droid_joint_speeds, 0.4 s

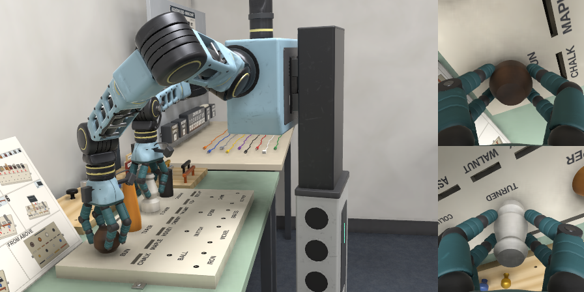R joints 82 -10 -99 84 -97 81 -161, 335 141 888, 0 0 -100, 24 97 0, 33, tips 19 -24 131, 19 25 131, -19 24 131, -19 -24 131. L joints 33 106 -65 130 -100 57 -166, 288 407 861, 0 0 -100, -96 27 0, 39, tips 19 27 131, 19 -28 131, -19 -27 131, -19 27 131. Torso joints 711. Base. Camera -294 1181 1238, 37 -91 -19, -93 -37 -4

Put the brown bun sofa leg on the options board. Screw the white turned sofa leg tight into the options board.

[0.00, 0.00, 0.00, -0.01, 0.00, 0.01, 0.02, 0.87, 0.000, 0.008, -0.003, 0.000, -0.009, -0.003, 0.000, -0.009, -0.002, 0.000, 0.009, -0.003, 0.07, -0.02, -0.06, -0.01, 0.00, 0.02, 1.53, 0.58, 0.000, 0.020, 0.001, 0.000, -0.024, 0.003, 0.000, -0.024, 0.003, 0.000, 0.025, 0.003, 0.000, 0.000, 0.000, 0.000]
